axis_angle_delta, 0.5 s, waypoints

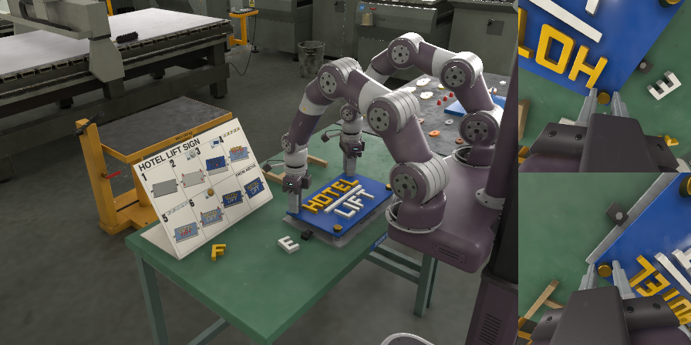R 459 -153 56, 0 0 -100, -79 61 0, 30. L 458 147 59, 0 0 -100, -32 95 0, 28. Base. Camera -311 1088 871, 61 -62 -49, -73 -68 -4

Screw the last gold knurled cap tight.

right position: 0.0 -0.1 -0.1; rotation: 0.00 0.00 1.00 63.6
left position: 0.3 -0.2 0.2; rotation: 0.01 -0.01 1.00 63.6; gripper: 2.9
base: 0.0 0.0 0.0
